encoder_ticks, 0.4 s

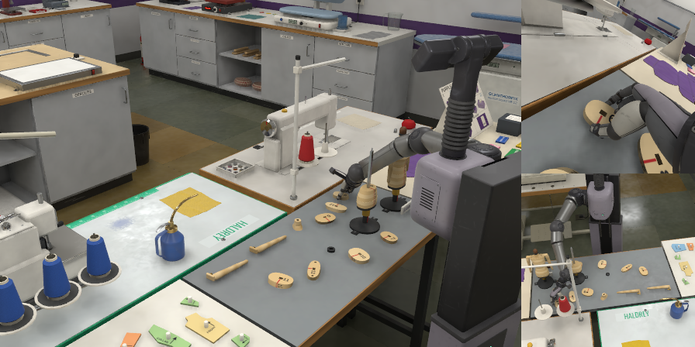R joints 86 19 40 55 58 39 -37, 678 -201 774, 37 21 -91, 50 -87 0, 25, tips 13 13 104, 12 64 105, 5 37 57, -8 34 51. Torso joints 779. Base. Camera -770 1137 1795, 75 -50 -43, -55 -84 0
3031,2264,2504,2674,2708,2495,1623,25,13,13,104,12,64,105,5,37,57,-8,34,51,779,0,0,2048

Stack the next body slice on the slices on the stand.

3179,2326,2494,2841,2758,2533,1509,10,15,35,100,15,42,100,5,37,54,-8,34,49,779,0,0,2048
